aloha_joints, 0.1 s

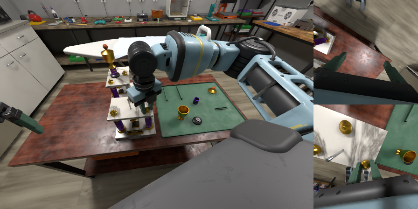R joints 125 33 -87 111 94 -93 -115, 465 -114 177, 0 0 -100, 21 -98 0, 25. L joints 128 54 -79 110 -81 103 -122, 477 265 248, 0 0 -100, 0 100 0, 110. Torso joints 338. Base. Head -26 49. Camera 207 -34 515, 59 -29 -76, -44 -90 0
[2.235, 0.935, -1.381, 1.928, -1.411, 1.806, -2.124, 1.00, 2.173, 0.578, -1.519, 1.931, 1.639, -1.626, -2.002, 0.23, 0.338, 0.000, 0.000, 0.000, -0.451, 0.859]

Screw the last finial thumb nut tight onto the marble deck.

[2.240, 0.935, -1.378, 1.928, -1.407, 1.810, -2.123, 1.00, 2.196, 0.579, -1.527, 1.930, 1.653, -1.621, -1.533, 0.16, 0.334, 0.000, 0.000, 0.000, -0.451, 0.859]
